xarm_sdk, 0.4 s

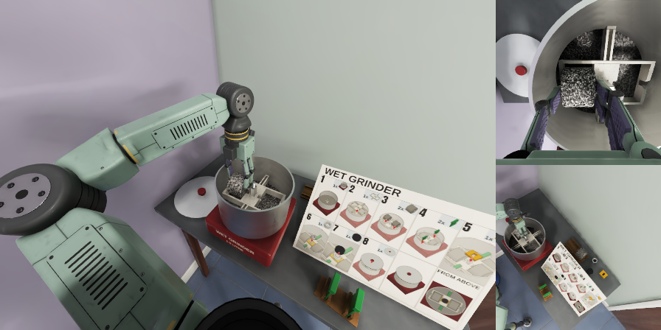R 642 31 215, 0 -1 -100, -50 -87 1, 56. Base. Camera 243 1 581, 78 0 -62, 1 -100 0
arm.set_servo_cartesian([641.6, 31.4, 214.9, 179.5, -0.2, -29.9])
arm.set_gripper_position(393)
base.move(0.0, 0.0, 0.0)

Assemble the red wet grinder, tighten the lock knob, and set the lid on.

arm.set_servo_cartesian([640.5, 30.4, 213.3, 179.5, -0.3, -29.9])
arm.set_gripper_position(325)
